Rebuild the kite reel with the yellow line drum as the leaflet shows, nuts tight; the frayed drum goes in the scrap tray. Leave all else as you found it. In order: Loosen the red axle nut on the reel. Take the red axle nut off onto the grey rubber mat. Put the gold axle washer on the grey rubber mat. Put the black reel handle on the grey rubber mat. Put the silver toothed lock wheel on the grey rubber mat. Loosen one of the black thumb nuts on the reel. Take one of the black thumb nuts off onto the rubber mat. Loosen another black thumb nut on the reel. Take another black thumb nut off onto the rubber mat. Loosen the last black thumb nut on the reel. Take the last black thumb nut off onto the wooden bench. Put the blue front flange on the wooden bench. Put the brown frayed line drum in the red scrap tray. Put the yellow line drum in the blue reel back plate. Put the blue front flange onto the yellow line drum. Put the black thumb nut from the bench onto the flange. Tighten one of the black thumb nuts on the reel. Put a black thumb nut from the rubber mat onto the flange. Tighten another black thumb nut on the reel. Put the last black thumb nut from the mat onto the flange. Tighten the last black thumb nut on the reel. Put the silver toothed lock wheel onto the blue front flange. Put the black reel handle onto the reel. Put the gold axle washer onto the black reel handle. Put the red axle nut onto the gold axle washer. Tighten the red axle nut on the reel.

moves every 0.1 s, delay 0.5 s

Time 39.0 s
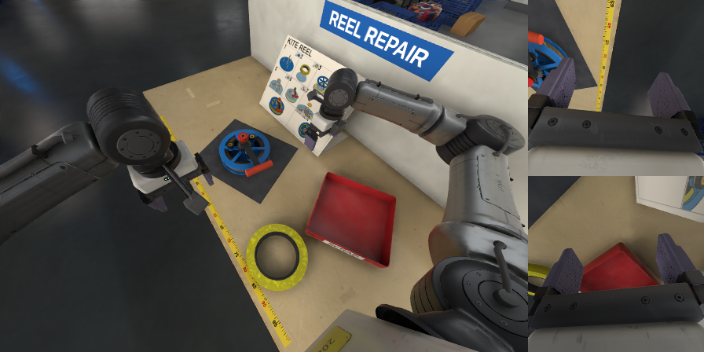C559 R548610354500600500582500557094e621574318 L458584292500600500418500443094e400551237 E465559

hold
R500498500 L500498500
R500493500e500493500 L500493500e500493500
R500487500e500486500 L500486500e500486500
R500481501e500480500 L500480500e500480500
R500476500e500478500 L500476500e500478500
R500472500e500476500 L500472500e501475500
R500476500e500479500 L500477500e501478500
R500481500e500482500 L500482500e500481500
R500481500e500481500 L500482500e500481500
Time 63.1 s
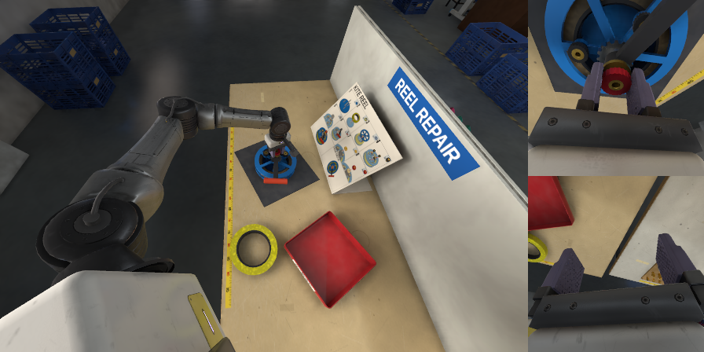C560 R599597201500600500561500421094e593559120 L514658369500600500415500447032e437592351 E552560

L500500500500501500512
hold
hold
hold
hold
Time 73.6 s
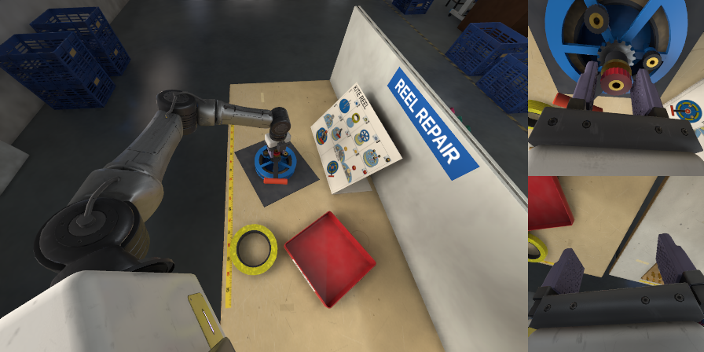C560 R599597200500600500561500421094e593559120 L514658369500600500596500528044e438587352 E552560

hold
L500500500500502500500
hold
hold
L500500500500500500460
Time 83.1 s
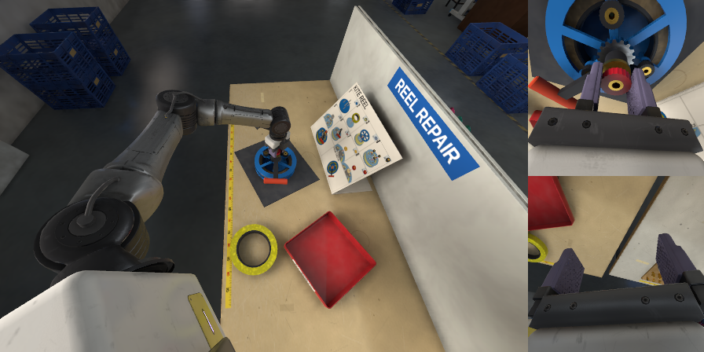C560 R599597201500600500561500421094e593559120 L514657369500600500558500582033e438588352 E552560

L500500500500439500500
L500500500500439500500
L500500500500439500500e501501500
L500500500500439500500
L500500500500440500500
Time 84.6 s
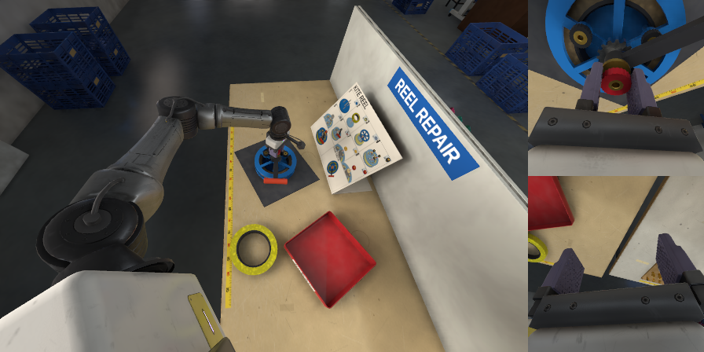C560 R599597201500600500561500421094e593559120 L514657369500600500454500411033e437592350 E552560

hold
L500500500
hold
L497496501
L491490503500502500500
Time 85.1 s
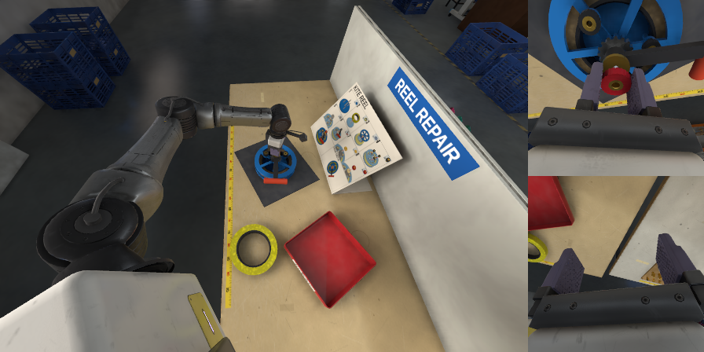C560 R599597201500600500561500421094e593559120 L514655369500600500465500406033e436592351 E552560

L481493507500504500500
L468506511500507500500
L459518513500508500500
L456523514500509500500
L457525515500509500500
L457526515500509500500
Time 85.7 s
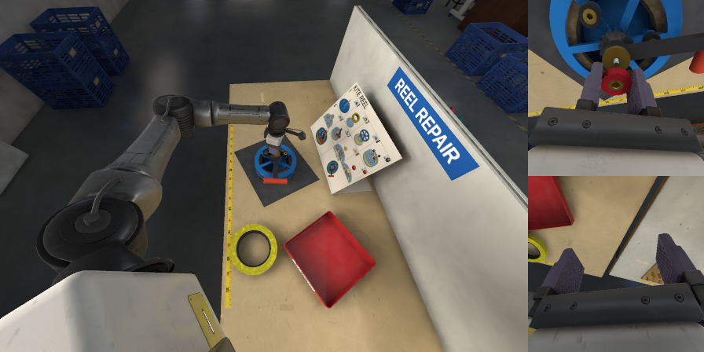C560 R599597201500600500561500421094e593559120 L510652370500600500462500407033e432590351 E552560

L460529513500508500500
L465533511500507500500
L476534508500505500500e497505498
L489531504
L499524501
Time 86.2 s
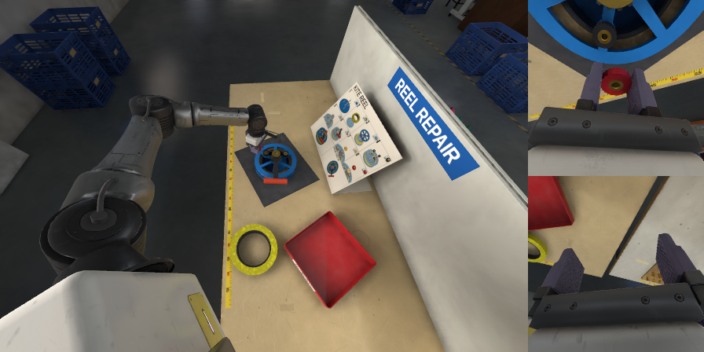C560 R599597201500600500561500421094e593559120 L489664378500600500448500415033e418589348 E552560

L500519499
L500511500
L500505500
hold
hold
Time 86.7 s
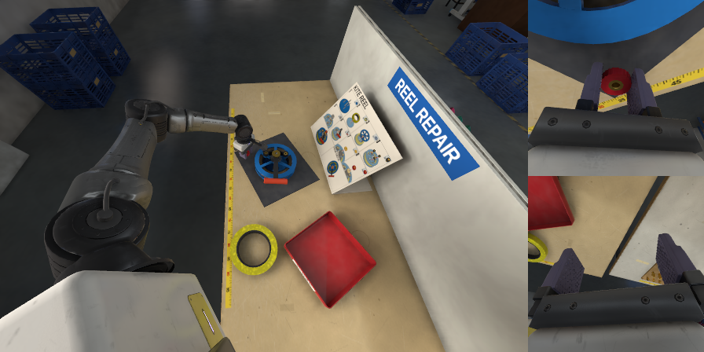C560 R599597201500600500561500421094e593559120 L478678381500600500442500419033e415591347 E552560

hold
L500500500500500500521
hold
hold
hold
hold
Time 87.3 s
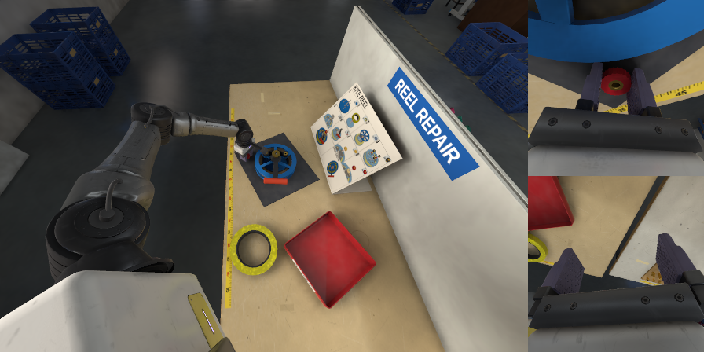C560 R599597201500600500561500421094e593559120 L478683381500600500442500419033e417594347 E552560

hold
hold
hold
L500494500
L500484500
L503472500500503500500
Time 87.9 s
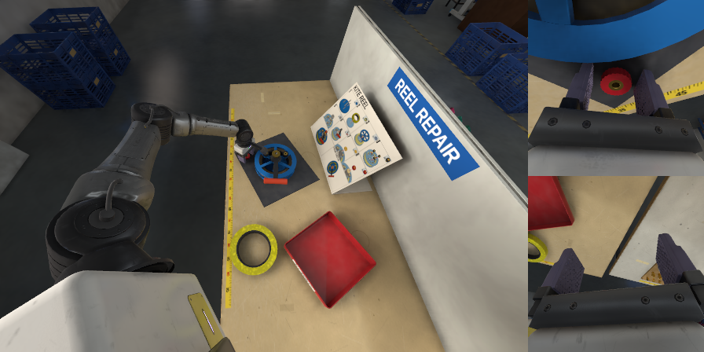C560 R599597201500600500561500421094e593559120 L478683381500600500442500419054e417594347 E552560

L510463497500508500500
L521460493500517500500
L533463489500526500500
L542467486500532500500
L545469485500535501500
L546475485500536501500e532498507
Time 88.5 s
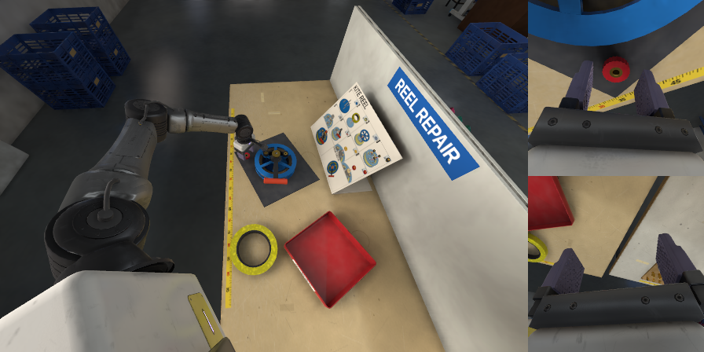C560 R599597201500600500561500421094e593559120 L479675381500600500439500420054e415592347 E552560

L547484484500538500500
L542494486499534500500
L531504489499525500500
L518507494500514500500
hold
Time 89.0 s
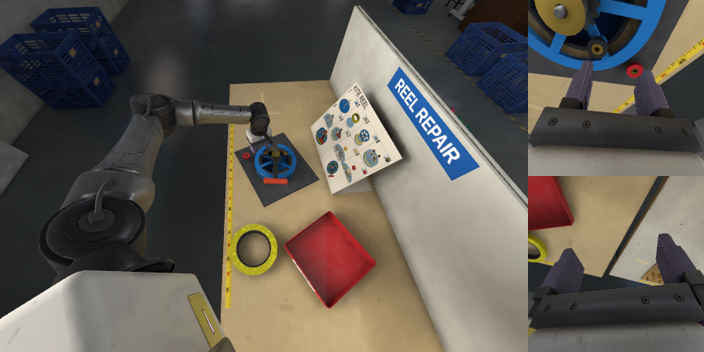C560 R599597201500600500561500421094e593559120 L500655374500600500406500467054e425588350 E552560

hold
L500500500
hold
L500503499
L499508500
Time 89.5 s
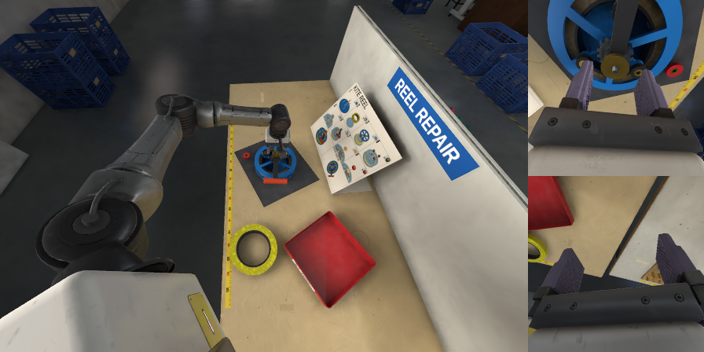C560 R599597201500600500561500421094e593559120 L514655369500600500400500505054e437591351 E552560

L500512500
L500512500
L500509500
hold
hold
hold
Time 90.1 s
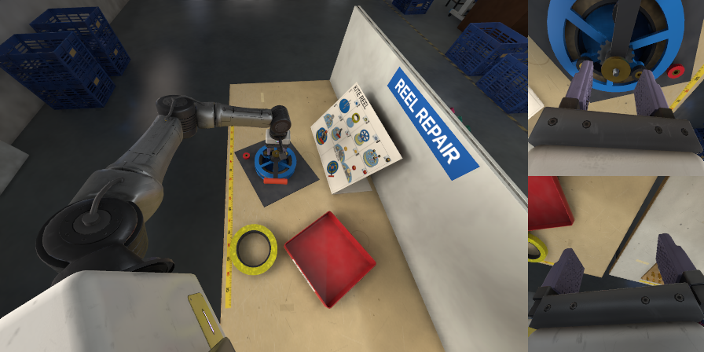C560 R599597201500600500561500421094e593559120 L514657369500600500400500505054e437591351 E552560

L500500500500501500460
L500500500500501500460
L500500500500500500460
hold
L500500500500500500460
L500500500500500500464
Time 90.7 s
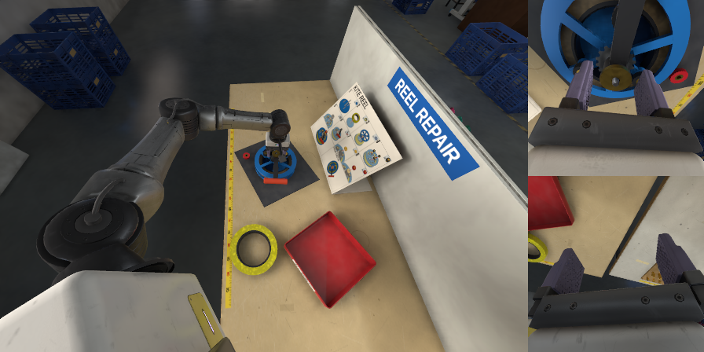C560 R599597201500600500561500421094e593559120 L514660369500600500400500505054e437593350 E552560

hold
hold
hold
hold
hold
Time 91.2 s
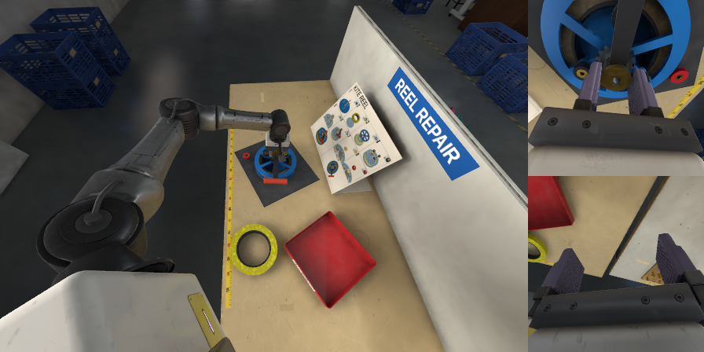C560 R599597201500600500561500421094e593559120 L514660369500600500400500505036e437593350 E552560

hold
L500489500
L499480502500499500500
L489482515500493500500
L478493528500487500500
L471507536500483500500e486495500
L470518538500481500500
L470525539500481500500
L471528537500482500500
L475533532501485500500
